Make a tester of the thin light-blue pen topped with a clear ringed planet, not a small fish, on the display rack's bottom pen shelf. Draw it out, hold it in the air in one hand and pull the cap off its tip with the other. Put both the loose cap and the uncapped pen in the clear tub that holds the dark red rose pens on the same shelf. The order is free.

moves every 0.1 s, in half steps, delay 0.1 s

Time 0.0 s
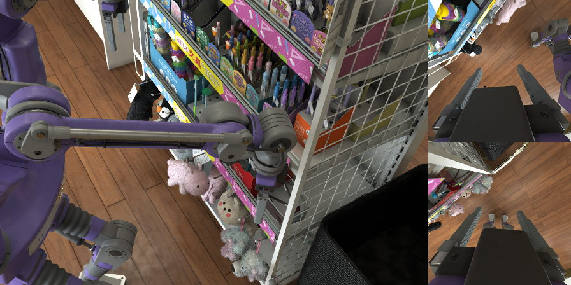C550 R531727394500600500485500401080e432642374 L431722534500600500485500401080e403624443

hold
R500504500 L500504500
R500514500e500514500 L500512500e500512500
R500526500e500528500 L500526500e502528498
R500538500e500540500 L500538500e502540498
R500548500e502544500 L500546500e506542500
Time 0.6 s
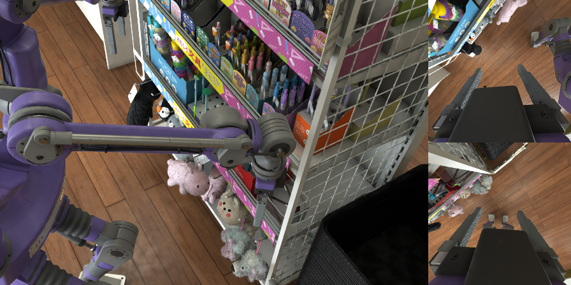C550 R531731394500600500485500401080e432645374 L431727534500600500485500401080e403626443

R500556500e504546500 L500554500e508544504
R500552500e504546498 L502552500e508544502
R500546500e502546498 L502546500e508546498
R500542500e502546498 L500542500e508548496
R502546500e502546498 L500546500e510550497
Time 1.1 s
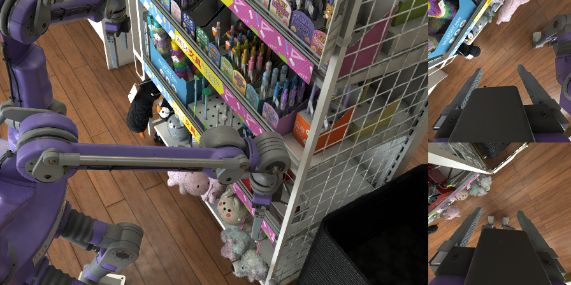C550 R531745394500600500485500401080e432657373 L431740534500600500485500401080e405638443

R502544500e504546498 L500546500e510548497
R502542500e502544498 L500542500e510548495
R500540500e502542496 L500538500e510548493
R500540500e502542496 L500540500e512548493
R500540500e502542496 L500542500e512548495
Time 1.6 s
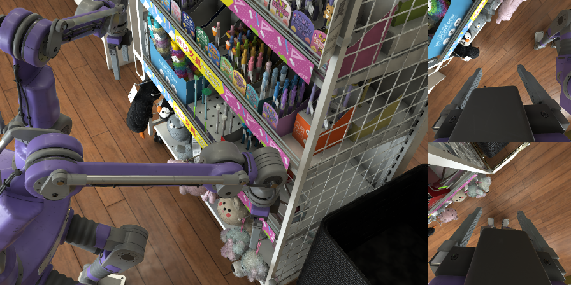C550 R532756394500600500485500401080e433669373 L431752534500600500485500401080e408652442

R500540500e502540496 L500542500e512546495
R498538500e500536496 L500540500e512544495
R498532500e498534496 L498534500e510542493
R498522500e498526498 L498522500e506534492
hold
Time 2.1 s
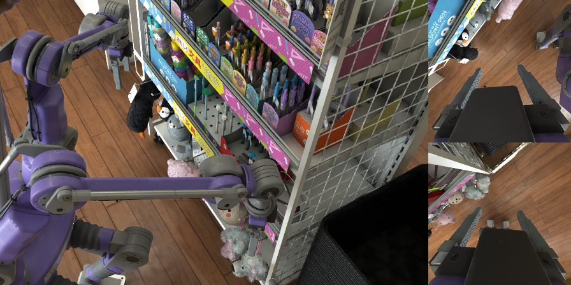C550 R531766394500600500485500401080e433679372 L431762534500600500485500401080e411664440

L500502500
hold
hold
hold
R498502504500496498460 L508504496500496496460
R494502510498492494460 L520508493498492492460
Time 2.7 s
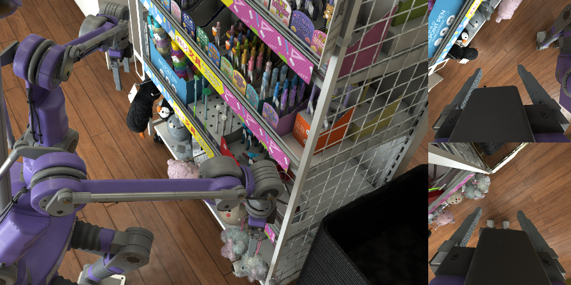C550 R531766394500600500485500401080e433680371 L431762534500600500485500401080e411666440

R489502519499486488460 L537514490499488486460
R485500529499480482460 L551518487499482480460
R480500533499476480473 L563522481499476476473
R478502537501474478500 L569524479499474474500
R478502539503472476500 L573524480501474472500
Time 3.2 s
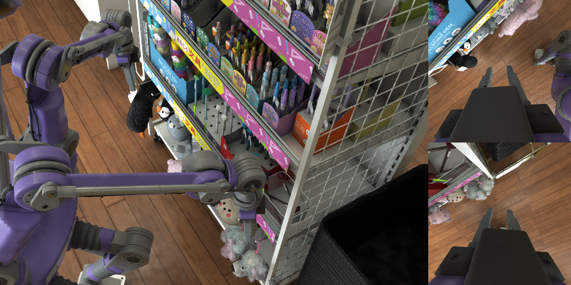C550 R528767400512599500500500400026e425675371 L442766531514599500499500400026e411666439

R478500541503472476500 L573524482503474472500
R478500539503474478500 L571524482505474472500
R478500539505474478500 L571522482505474472500
R476500541507472478500 L569522481507474472500
R476500543507472478500 L565520483509474472500
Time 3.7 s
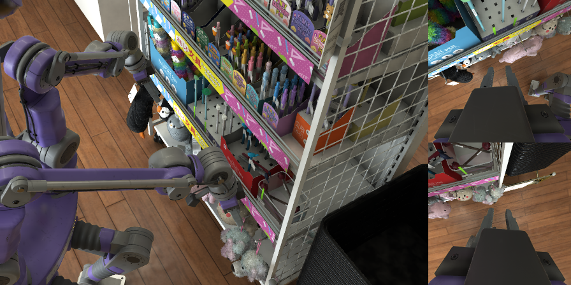C550 R522767411532594508524500403026e414669369 L461773526537592509523500403026e408666437

R476500543509472478500 L559518485509474472500
R476500543511472481500 L551514487511474475500
R476500543511472481500 L541510488513472475500
R476500545513472481500 L531508488513472475500
R474498545513472481500 L527506489515474477500
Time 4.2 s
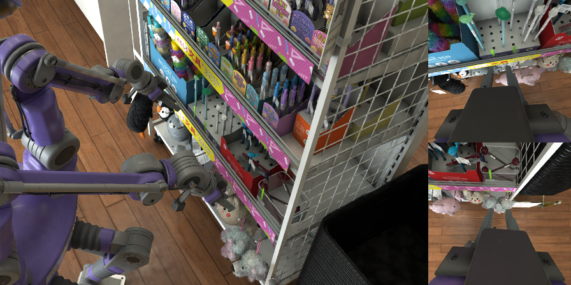C550 R516767422546585525549500413026e406666366 L476777521554579529547501412026e403665437

R474498543513472483500 L525504489515474479500
R474498541515474485500 L523504489515476479500
R476500539515476485500 L521504489515476481500
R476500537515476487500 L520502491515478483500
R476498537515478489500 L518502491517478483500
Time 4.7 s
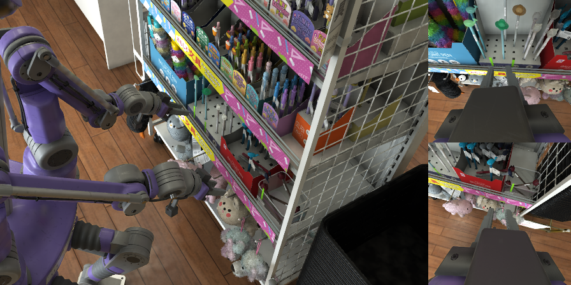C550 R509767434550573547568500427026e403666364 L482778518558562552566501425026e404664444

R476498535515478489500 L518504493517478485500
R476498535515476489500 L518502493517478485500
R478498533513478489500 L516500493517480487500
R483498525510484493500 L510498495512484491500
R489498515506490496500 L506498498506490494500
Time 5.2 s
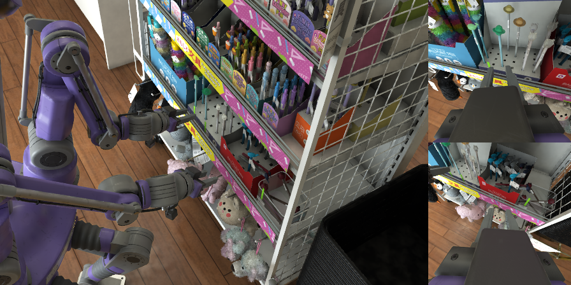C550 R503766443546560565582500443026e405666365 L487779516555545571579501439026e422667453

L502498500502496496500
L500500500502498498500
R500500500
hold
L502500504
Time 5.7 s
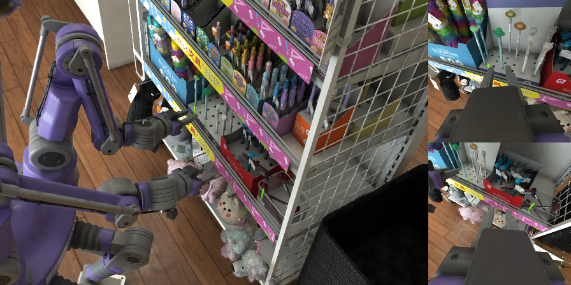C550 R502766445544558569584500446026e406666365 L488779515552540575582500443026e427669454

L507502510
L515506521
L526510535
L536512546
L540512550
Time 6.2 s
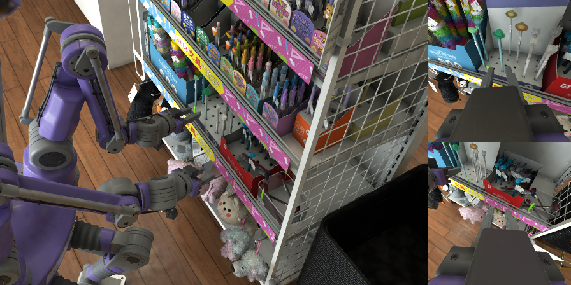C550 R502766445544558569584500446026e405666365 L491780519553540575582500443026e430671456

L538512548498500500500
L532508542
L524504533
L515502523
L507502512
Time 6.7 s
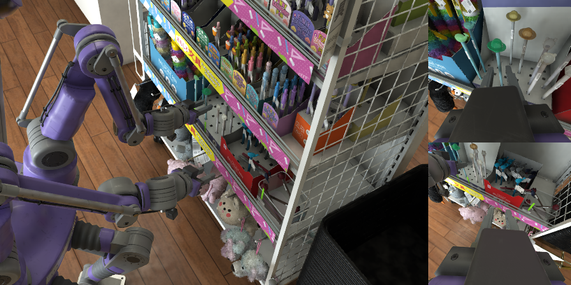C550 R502766445544558569584500446026e405666365 L501782531552541575582500443026e436674461

hold
hold
L500500500500498500474
hold
L500500500500500500500
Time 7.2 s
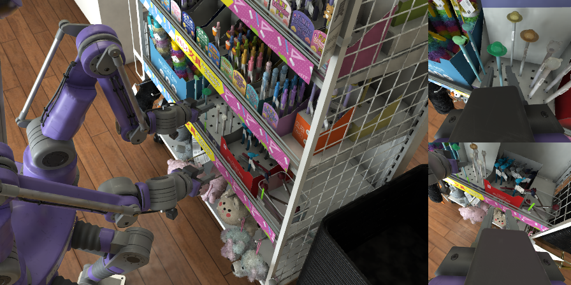C550 R502766445544558569584500446026e405666365 L502783533552541575582500443026e437675461

hold
hold
hold
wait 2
L500496500
L500490500
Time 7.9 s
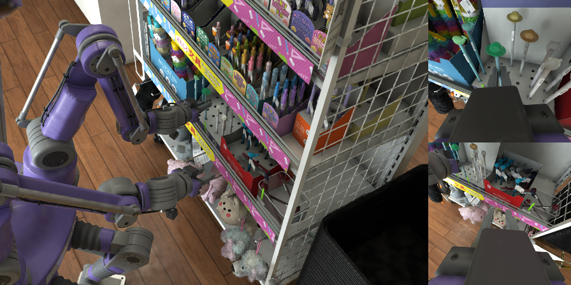C550 R502766445544558569584500446026e405666365 L502783533552541575582499443006e437675461

L500476500
L500460500
L500444500
L498434500
L496432498
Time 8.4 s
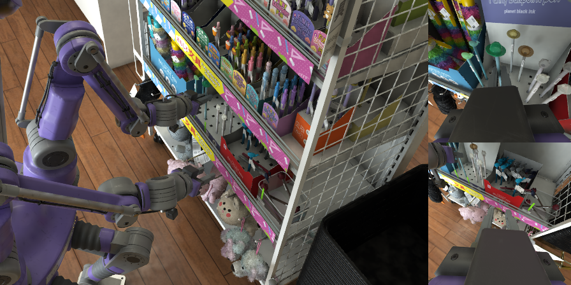C550 R502766445544558569584500446026e406666365 L502773533552542575582500443006e427669457

L490434494
L475448485
L457464474
L446480463
L442490453502504500500
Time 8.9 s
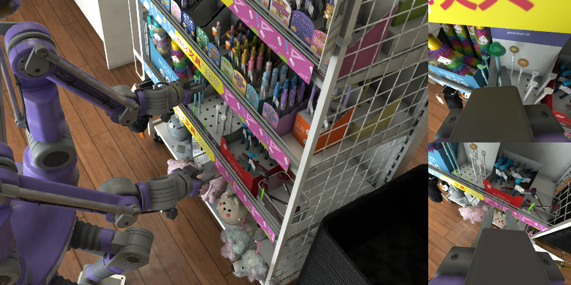C550 R502766445544558569584500446026e406666365 L495759529552541575582500443006e404664446

L457490442500510500500
L479486431500518500500
L508480420500526500500
L528474413500532500500
L539472408500536500500
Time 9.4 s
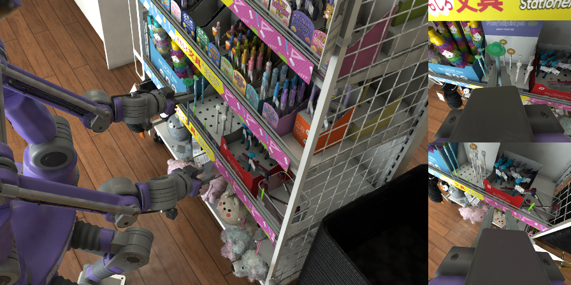C550 R502766445544558569584500446026e406666365 L489755511563541566573500431006e380665439

L541472406500538498500
L541472406500538498500
L541472404500538500500
L541472404500538500500
L541472404500538498500
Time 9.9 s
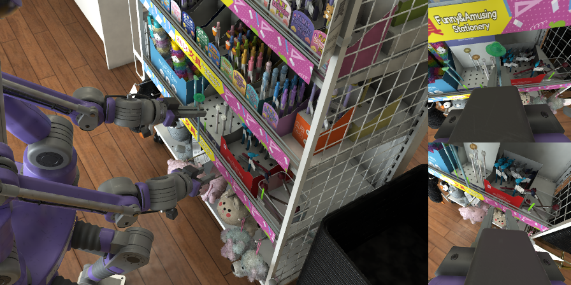C550 R502766445544558569584500446026e406666365 L499747485581541542546500411006e361670443

L539472404500536498500
L537472404500536500500
L535474410500534500500
L530476421500532500500
L523484441500524500500
